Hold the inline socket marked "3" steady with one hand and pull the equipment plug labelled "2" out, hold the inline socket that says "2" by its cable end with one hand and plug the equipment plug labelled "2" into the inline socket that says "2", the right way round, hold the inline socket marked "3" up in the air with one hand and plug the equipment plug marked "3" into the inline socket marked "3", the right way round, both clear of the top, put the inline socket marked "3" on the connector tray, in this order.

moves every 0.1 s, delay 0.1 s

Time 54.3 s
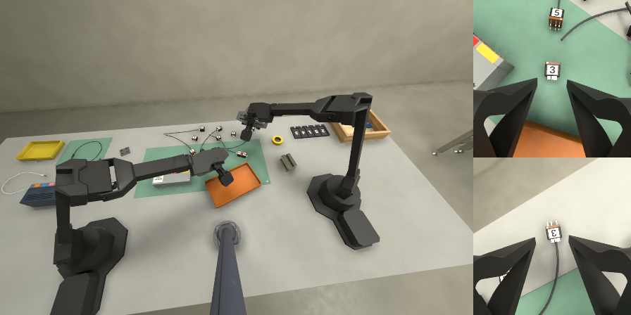C556 R518652407511587549596504472043 L459654344465589529570505571038

R498494508501493495500
R498493506
hold
R498494504 L501496501
R500499504 L499501502
R503505505501501501500 L497508504502500500500
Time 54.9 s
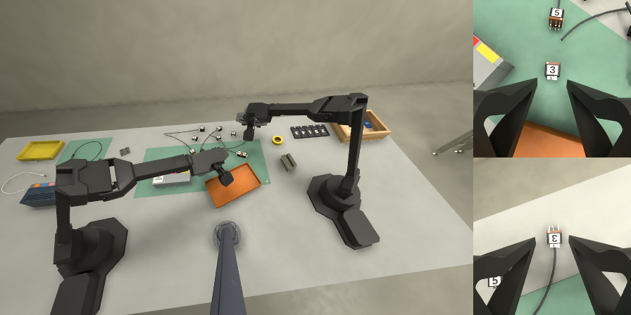C556 R518652408513586549598496481043 L459654344465589529570505571038

R504511507 L496515505
R506517507 L495520505
R505519507 L496518505
R503518505 L497514504501500500482
R502514503
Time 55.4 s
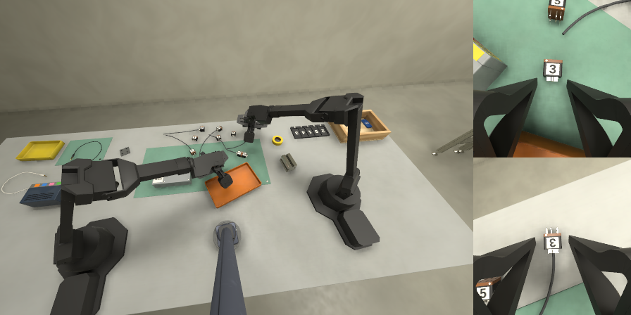C556 R519657410513586550598497480043 L458660345464589530570504571038

R501510502 L499501503501500499500
L499492505502500498500
L499484507503500497500
L499482508503500496500
L500481507
